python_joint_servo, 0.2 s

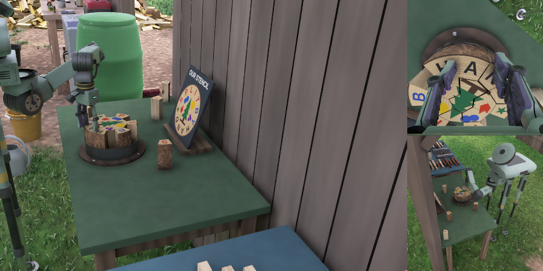R joints -34 106 60 136 57 98 41, 439 -179 140, 0 0 -100, -49 87 0, 57. Torso joints 585. Base. Camera 232 -1570 775, 40 80 -44, 90 -43 4
arm.servo_j([-0.594, 1.844, 1.044, 2.380, 0.996, 1.707, 0.723])
arm.gripper.move(0.057)
torso.move(0.585)
base.move(0.000, 0.000, 0.000)

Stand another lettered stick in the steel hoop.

arm.servo_j([-0.588, 1.856, 1.029, 2.358, 0.980, 1.720, 0.729])
